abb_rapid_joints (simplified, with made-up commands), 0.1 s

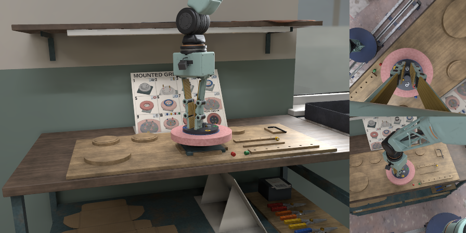R joints -39 28 114 0 38 -88, 553 422 119, 0 0 -100, 79 61 0, 18. Torso joints 25. Base. Camera -510 732 381, 95 -21 -21, -23 -97 -3
MoveAbsJ [-39.0,28.5,113.8,-0.2,37.7,-88.2], v10, fine, tool0;
g_MoveTo 18.0;
Set_torso [24.7];
Set_base [0.0,0.0,0.0];

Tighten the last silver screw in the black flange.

MoveAbsJ [-39.0,28.2,114.3,-0.2,37.4,-108.1], v30, fine, tool0;
Set_base [-0.1,-0.1,0.0];
